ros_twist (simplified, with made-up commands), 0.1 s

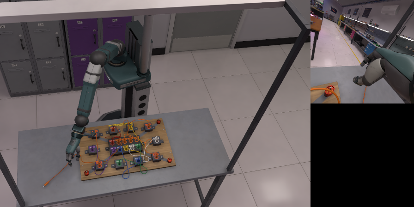R 542 570 141, 11 42 -90, 81 49 33, 26, tips 15 18 125, 15 76 125, 7 44 74. Base. Camera 693 1546 1846, -35 -54 -77, -89 44 10

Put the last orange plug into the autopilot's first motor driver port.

twist: {linear: {x: 0.103, y: -0.012, z: 0.000}, angular: {x: 0.41, y: 0.31, z: -0.44}}
gripper: {position: 0.026}
thumb: {thumb_x: 0.000, thumb_y: 0.000, thumb_z: 0.000}
index: {index_x: 0.000, index_y: 0.000, index_z: 0.000}
middle: {middle_x: 0.000, middle_y: 0.000, middle_z: 0.000}
cmd_vel: {linear: {x: 0.000, y: 0.000}, angular: {z: 0.00}}
